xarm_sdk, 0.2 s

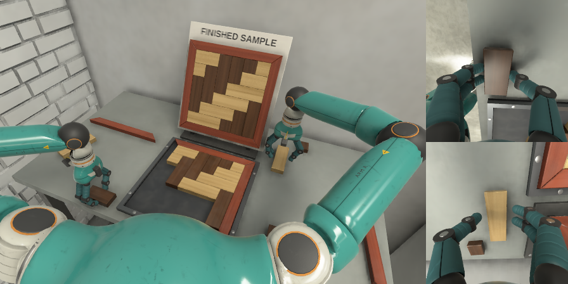R 540 -313 55, 0 0 -100, 30 95 0, 53, tips 0 -36 145, 12 34 147, -12 34 146. L 346 283 20, -2 0 -100, 95 -31 -2, 40, tips 0 29 145, 12 -29 146, -12 -29 146. Base. Camera -117 -88 680, 75 3 -66, 6 -100 3
right.set_servo_cartesian([539.5, -312.8, 55.3, -179.8, 0.2, 162.3])
right.set_gripper_position(356)
right.move_thumb(0.0, -35.6, 145.1)
right.move_index(11.5, 34.4, 146.6)
right.move_middle(-11.5, 34.1, 146.4)
left.set_servo_cartesian([345.8, 282.7, 19.8, -179.1, 0.5, 72.0])
left.set_gripper_position(273)
left.move_thumb(0.0, 28.9, 145.3)
left.move_index(11.5, -28.6, 146.5)
left.move_middle(-11.5, -28.7, 146.5)
base.move(0.0, 0.0, 0.0)

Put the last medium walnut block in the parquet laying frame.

right.set_servo_cartesian([539.5, -312.5, 55.4, -179.8, 0.2, 162.3])
right.set_gripper_position(357)
right.move_thumb(0.0, -35.9, 145.2)
right.move_index(11.5, 34.7, 146.7)
right.move_middle(-11.5, 34.5, 146.5)
left.set_servo_cartesian([345.8, 282.7, 26.8, -179.1, 0.5, 72.0])
left.set_gripper_position(164)
left.move_thumb(0.0, 9.9, 139.3)
left.move_index(11.5, -12.3, 141.7)
left.move_middle(-11.5, -12.4, 141.7)
base.move(0.1, 0.0, 0.0)
